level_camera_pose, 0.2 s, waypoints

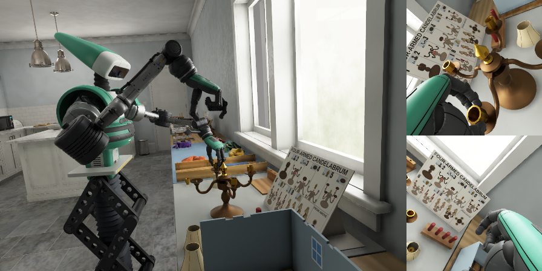R 13 75 799, -1 100 0, 98 1 21, 40, tips 15 9 117, 15 85 118, 6 43 74, -10 40 66, -22 39 59. L 34 341 1228, 0 100 1, -72 -1 69, 21, tips 15 -28 124, 23 -64 125, 6 -65 125, -9 -40 59, -21 -39 54. Base. Camera 538, -1 16 99, 100 8 0
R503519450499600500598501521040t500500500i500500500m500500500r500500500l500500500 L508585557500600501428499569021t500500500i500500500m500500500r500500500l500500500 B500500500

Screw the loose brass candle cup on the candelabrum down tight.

R503518450499600500598501521041i500499500m500501500 L508585557499600500462500592006t501486496i500507498m500508497r500499498l500499498
